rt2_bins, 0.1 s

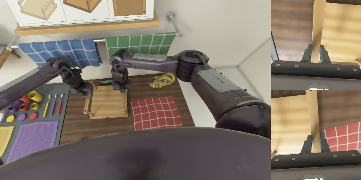R 482 19 917, 5 -1 -100, -7 -100 1, 21. L 491 251 916, 5 -1 -100, -8 -100 0, 21. Base. Head -8 60. Camera 123 -7 1556, 49 -7 -87, -14 -99 0

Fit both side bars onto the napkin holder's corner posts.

0 128 129 124 128 128 128 216 129 128 125 128 128 129 216 128 128 128 128 128
